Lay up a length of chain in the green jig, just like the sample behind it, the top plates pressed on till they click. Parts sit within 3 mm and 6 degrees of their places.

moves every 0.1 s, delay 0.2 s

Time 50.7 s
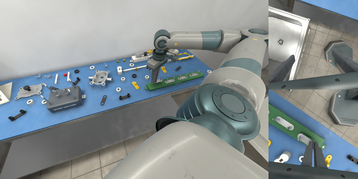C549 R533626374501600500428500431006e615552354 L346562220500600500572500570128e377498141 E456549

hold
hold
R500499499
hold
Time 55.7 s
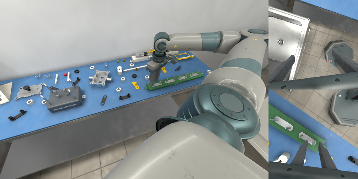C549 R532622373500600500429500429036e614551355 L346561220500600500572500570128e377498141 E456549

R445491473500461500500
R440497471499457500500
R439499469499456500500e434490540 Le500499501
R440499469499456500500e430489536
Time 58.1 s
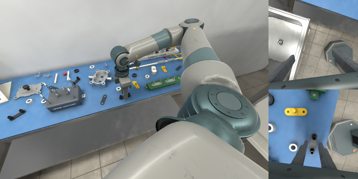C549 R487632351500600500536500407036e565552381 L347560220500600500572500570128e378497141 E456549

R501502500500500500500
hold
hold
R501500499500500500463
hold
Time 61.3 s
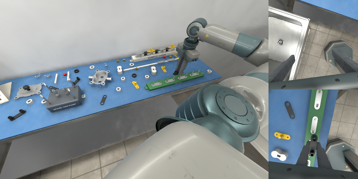C549 R582615389499600499533500406021e636557326 L346560220500600500572500570128e377497141 E456549

R549504519
R533508513
R517510507
R507508503
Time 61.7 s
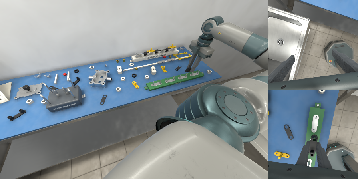C549 R598617395500600500533500406021e638558321 L346560220500600500572500570128e377497141 E456549

R502504501
R500501500
hold
hold
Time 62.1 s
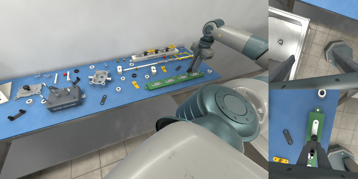C549 R599619396501600500533500406021e638558321 L346560220500600500572500570128e377497141 E456549

R500500499
R500502499
R500504499
R500505499
R500506499
R500506499
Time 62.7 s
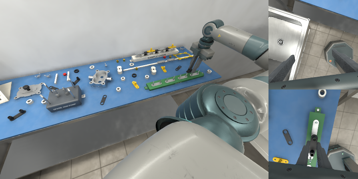C549 R599620396501600500533500406021e638558321 L346560220500600500572500570128e377497141 E456549

R500506499
R500506499
R500506499
R500506499
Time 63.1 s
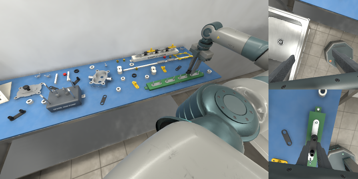C549 R598623396501600500533500406021e638558321 L346560220500600500572500570128e377497141 E456549

R500506499
R500506499
R500506499
R500506499
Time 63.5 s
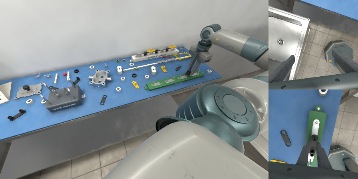C549 R598625396501600500533500406021e638558321 L346560220500600500572500570128e377497141 E456549

R501506499
R501506499e500503500
R501506499e500503500
R500506499e500503500
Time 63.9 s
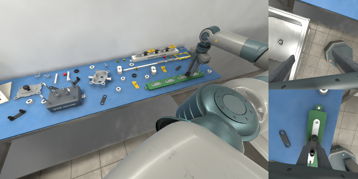C549 R598627396501600500533500406021e638558321 L346560220500600500572500570128e377497141 E456549

R500505499e500501500
R500504499e500500500
R500503499e500500500
Re500500500
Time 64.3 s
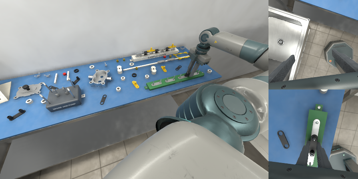C549 R598629396501600500533500406021e638558321 L346560220500600500572500570128e377497141 E456549

hold
hold
R500499499500500500515
hold
hold
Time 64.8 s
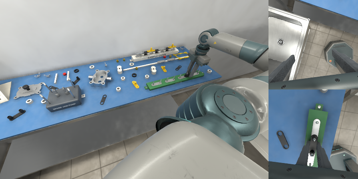C549 R598629396500600500533500406030e638558321 L346560220500600500572500570128e377497141 E456549

hold
R501497499
R501494499
R500484499
R499471499
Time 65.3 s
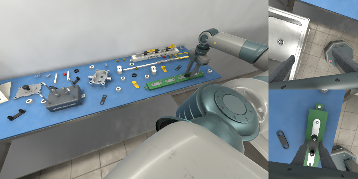C549 R598629396501600500533500406036e638558321 L346560220500600500572500570128e377497141 E456549

R489462498500499500500e498498505
R472462497500496500500e494499513
R451470496500493500500
R432483496500491500500
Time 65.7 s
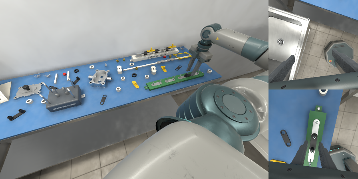C549 R597620396500600500533500406036e637557322 L346560220500600500572500570128e377497141 E456549

R420492495500490500500
R415498494499489500500
R414499493499489501500
R414500493499489501500
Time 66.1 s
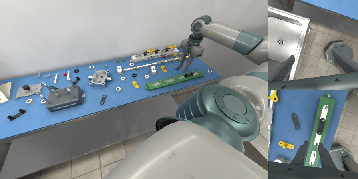C549 R575615395501600501543500410036e631554335 L346560220500600500572500570128e377497141 E456549

R414499493500489501500
R414499493500489501500
R414499493500489501500
R414499494500489501500e438489551 Le500499501
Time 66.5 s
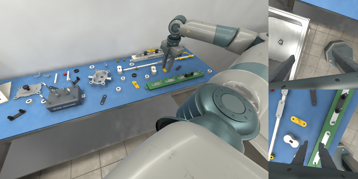C549 R546615393501600500554499416036e616551352 L346560220500600500572500570128e377497141 E456549

R414499494500489501500
R414499494500489501500
R414499494500489501500
R414499493500489501500
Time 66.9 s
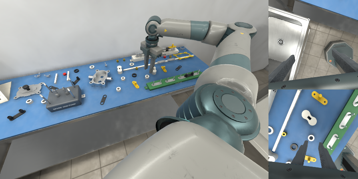C549 R517615391501600500564499423036e595547369 L346560220500600500572500570128e377497141 E456549

R414499494500489501500
R414499494500489501500e418492525
R414499494501489501500
R414499494501489501500
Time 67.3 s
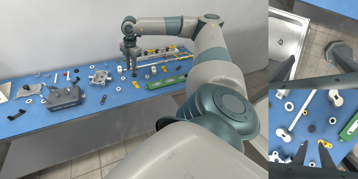C549 R488615389501600499573499432036e569545380 L347560220500600500572500570128e378497141 E456549

R414499494501489500500
R414500494500489501500
R414499494500489501500
R415499494500489501500e415500491
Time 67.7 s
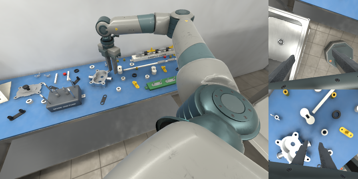C549 R456615387501600500582499443036e540543384 L347560220500600500572500570128e378497141 E456549

R415499494501489501500e413498484
R416499495501489501500
R419501496501489501500
R424502496501490501500
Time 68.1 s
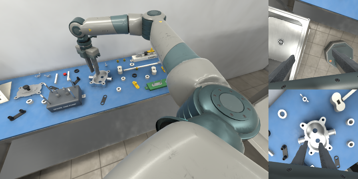C549 R431615386501600499588499453036e511543379 L347560220500600500572500570128e378498140 E456549

R437508497501492501500
R454513498501494501500
R472515500501496501500
R487513501
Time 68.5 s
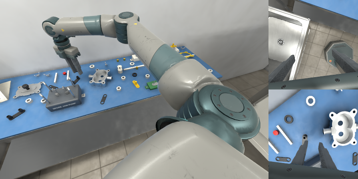C549 R404616384501600499593498464036e488545369 L347559220500600500572500570128e379497141 E456549

R496508501
hold
R501501500
hold
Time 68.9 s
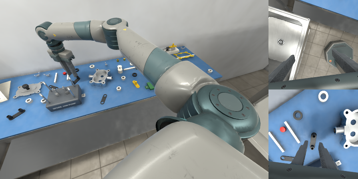C549 R401620384501600500594499465036e484547367 L347559220500600500572500570128e379496141 E456549

hold
hold
hold
R503499500
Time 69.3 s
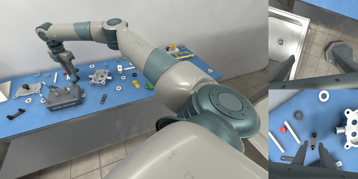C549 R400620384501600500594499465036e484547367 L347559220500600500572500570128e379497141 E456549

hold
R503499500
hold
hold
R502504499
